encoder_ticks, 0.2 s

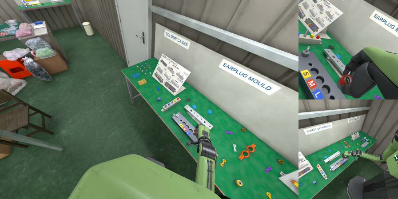R joints -15 7 108 -38 8, 458 -195 132, 32 -1 -95, 95 -5 32, 20, tips 15 29 124, 24 65 125, 6 65 125, -10 43 56. Torso joints 886. Base. Camera 117 27 832, 54 23 -81, 39 -92 0
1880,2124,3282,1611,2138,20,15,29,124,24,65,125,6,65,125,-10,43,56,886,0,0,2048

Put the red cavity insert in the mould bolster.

1935,2091,3241,1554,2101,6,17,46,119,22,57,122,6,57,122,-10,43,56,886,0,0,2048
